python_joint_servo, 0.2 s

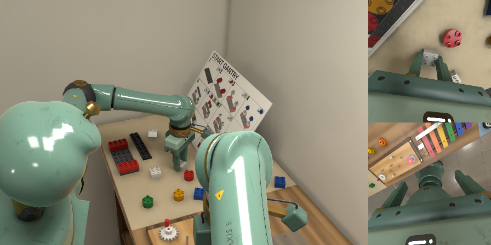R joints 138 27 -85 105 -99 126 -141, 403 -83 319, 0 0 -100, 0 -100 0, 110. L joints 123 94 -120 99 116 -96 -2, 402 557 20, 1 0 -100, -60 -80 -1, 31. Torso joints 214. Base. Camera 304 -441 821, 9 84 -54, 99 -10 1
right.servo_j([2.406, 0.474, -1.476, 1.838, -1.729, 2.197, -2.466])
right.gripper.move(0.110)
left.servo_j([2.155, 1.639, -2.089, 1.726, 2.019, -1.667, -0.037])
left.gripper.move(0.031)
torso.move(0.214)
base.move(0.000, 0.000, 0.000)

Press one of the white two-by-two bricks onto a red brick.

left.servo_j([2.155, 1.638, -2.087, 1.725, 2.020, -1.668, -0.037])
left.gripper.move(0.001)
